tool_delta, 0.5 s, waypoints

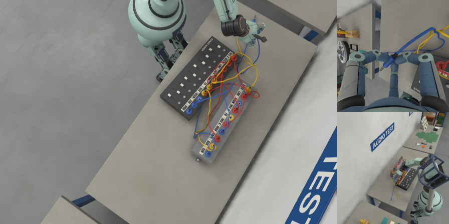R 406 1071 595, 61 75 26, -68 66 -31, 8, tips 0 -17 132, 9 7 129, -3 6 130. Base. Camera 2143, 0 98 21, 100 0 0

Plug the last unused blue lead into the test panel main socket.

R617518422522548444492t500516488i488488487m506484490 B500500500
